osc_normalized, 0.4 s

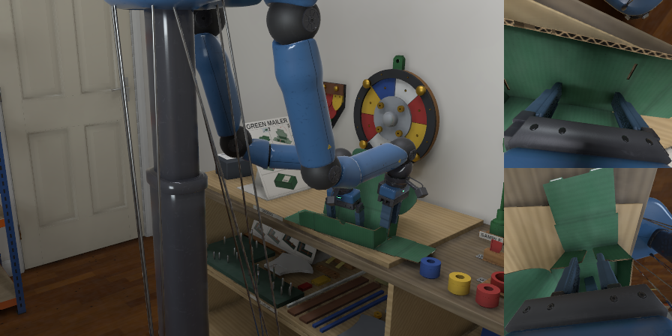R 491 -124 90, 1 14 -99, -95 -29 -5, 34. L 460 29 35, 21 7 -98, -30 95 0, 93. Base. Camera -583 -1170 685, 48 83 -29, 86 -50 0

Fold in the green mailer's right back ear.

[-0.010, -0.002, -0.049, 0.020, -0.049, 0.001, 0.73, 0.000, 0.000, 0.000, 0.000, 0.000, 0.000, -1.00, 0.000, 0.000, 0.000]
